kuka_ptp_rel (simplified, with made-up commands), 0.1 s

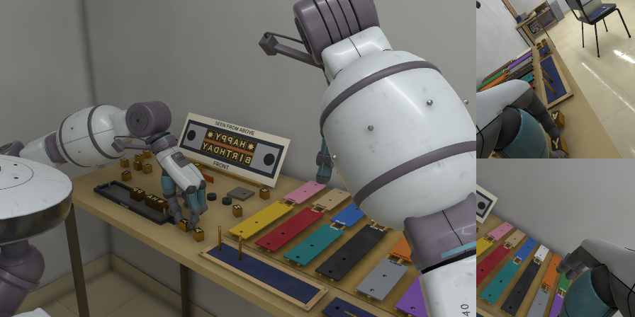R joints 163 62 -62 109 -88 110 -133, 651 -320 286, 0 0 -100, 100 0 0, 119, tips 21 -14 152, 30 130 154, 6 130 155. L joints 134 50 -64 118 111 -75 -16, 656 67 27, 0 -4 -100, -7 100 -4, 7, tips 21 -38 153, 24 -77 154, 8 -53 89. Torso joints 79. Base. Camera 24 -616 562, 71 59 -38, 64 -77 1

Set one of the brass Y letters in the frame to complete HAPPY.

L: PTP_REL {A1 0.58, A2 -0.33, A3 0.51, A4 -0.49, A5 0.53, A6 -0.72, A7 0.27}
L: GRIP(0.0)
L: SET_middle({middle_x 0.0, middle_y 0.5, middle_z -1.3})
